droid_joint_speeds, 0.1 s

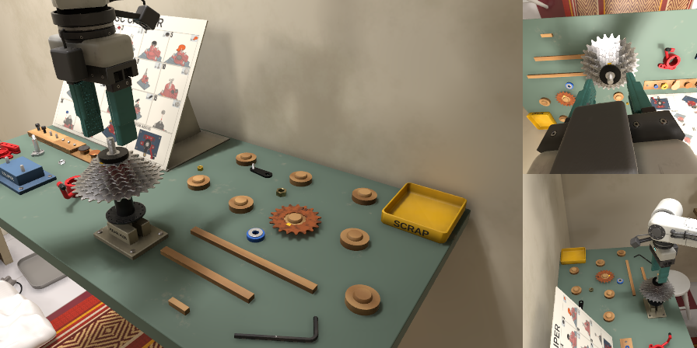R joints -103 75 102 123 -71 -88 142, 581 205 179, 0 0 -100, -28 96 0, 53. Torso joints 543. Base. Camera 363 -317 395, 60 63 -48, 71 -70 -2

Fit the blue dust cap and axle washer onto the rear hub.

[0.29, 0.04, -0.16, 0.05, -0.11, -0.12, -0.13, 0.52, 0.000, 0.000, 0.000, 0.00]
